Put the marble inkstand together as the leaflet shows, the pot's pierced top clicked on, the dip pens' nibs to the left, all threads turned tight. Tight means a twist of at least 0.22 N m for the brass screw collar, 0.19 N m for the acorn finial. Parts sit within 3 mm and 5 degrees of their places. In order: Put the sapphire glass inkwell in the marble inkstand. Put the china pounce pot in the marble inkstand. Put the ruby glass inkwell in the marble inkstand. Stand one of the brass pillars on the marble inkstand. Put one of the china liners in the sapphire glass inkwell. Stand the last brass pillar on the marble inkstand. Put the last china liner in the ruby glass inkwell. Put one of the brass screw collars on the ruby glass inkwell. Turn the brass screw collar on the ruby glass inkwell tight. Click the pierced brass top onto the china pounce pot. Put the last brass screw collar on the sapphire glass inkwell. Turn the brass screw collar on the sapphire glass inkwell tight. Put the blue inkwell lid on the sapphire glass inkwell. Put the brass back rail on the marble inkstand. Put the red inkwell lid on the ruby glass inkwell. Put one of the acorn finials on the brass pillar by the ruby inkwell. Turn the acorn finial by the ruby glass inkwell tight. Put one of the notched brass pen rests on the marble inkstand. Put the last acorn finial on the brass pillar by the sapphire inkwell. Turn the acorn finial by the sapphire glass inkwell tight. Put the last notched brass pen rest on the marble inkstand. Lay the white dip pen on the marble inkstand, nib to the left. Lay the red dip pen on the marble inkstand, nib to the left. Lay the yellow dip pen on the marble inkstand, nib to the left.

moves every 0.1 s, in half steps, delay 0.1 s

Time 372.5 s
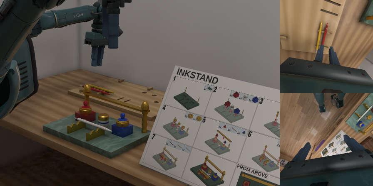C519 R485560502500600501482499598110e465519431 L461628691492599488438486423019e406581652

L494582499e490506500
L495568493
L498548494
L498528497
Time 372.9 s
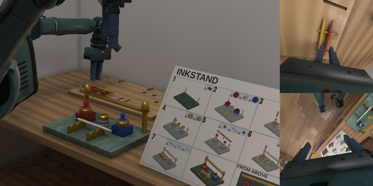C519 R485560502500600501482499598110e465519431 L460643691492599489438486423019e405583652

hold
hold
hold
hold
hold
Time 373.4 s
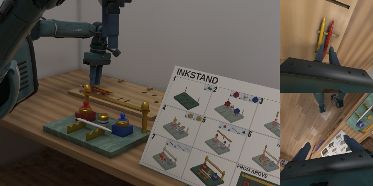C519 R485560502500600501482499598110e465519431 L460645691492599489438486422019e405583652

L501508497
L499516496497500499500
L499524496
L499526496
L498522497
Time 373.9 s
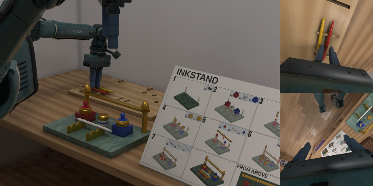C519 R485560502500600501482499598110e465519431 L460649690492599488438485423019e405584652

L499514498
hold
hold
L498500501500500500482
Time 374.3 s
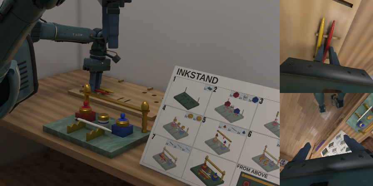C519 R485560502500600501482499598110e465519431 L460652690492599488438485423019e405584652

hold
hold
L500500500
hold
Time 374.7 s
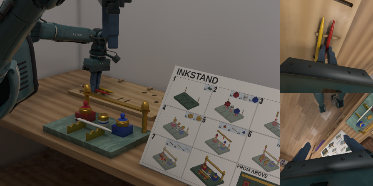C519 R485560502500600501482499598110e465519431 L460651690492599488438485423008e405584652

hold
L500494500
L500484500
L500460500
L500434500
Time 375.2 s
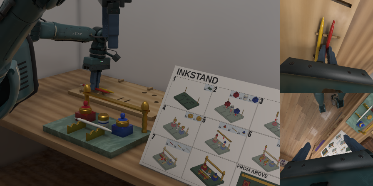C519 R485560502500600501482499598110e465519431 L460648690492599488438485423008e404583652

L500406500502502499500
L501386497
L499388481500500500500
L499406460
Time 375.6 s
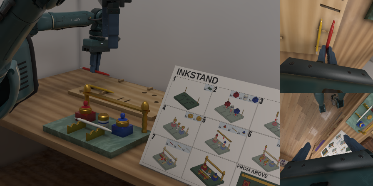C519 R485560502500600501482500598110e465519431 L460626689493599489438487423008e401579653

L499438428
L499468399
L498488376
L497498364
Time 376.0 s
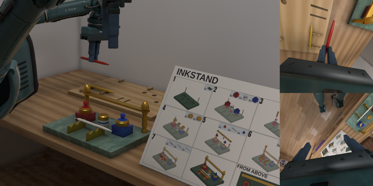C519 R485560502500600501482500598110e465519431 L459617670492599490438487423008e393575652

L499502363
L497502361
L497502361
L497502361
